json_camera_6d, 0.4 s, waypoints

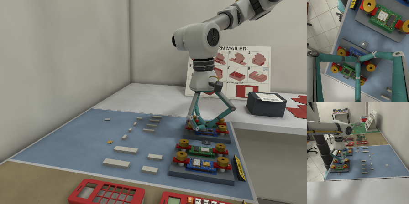R 166 99 649, 11 94 31, -95 0 31, 10, tips 0 -11 167, 11 6 167, -10 6 168. Base. Camera 298, 2 -95 -30
{"arm": {"position": [0.166, 0.099, 0.649], "rotation": [-0.291, 0.328, -0.899, -0.951, 0.005, 0.310], "gripper": 0.010, "thumb": [0.000, -0.011, 0.167], "index": [0.011, 0.006, 0.167], "middle": [-0.010, 0.006, 0.168]}, "base": [0.000, 0.000, 0.000]}

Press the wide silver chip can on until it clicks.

{"arm": {"position": [0.159, 0.102, 0.651], "rotation": [-0.355, 0.269, -0.895, -0.935, -0.107, 0.338], "gripper": 0.000, "thumb": [0.000, -0.002, 0.167], "index": [0.005, 0.003, 0.167], "middle": [-0.003, 0.002, 0.168]}, "base": [0.001, 0.001, 0.001]}
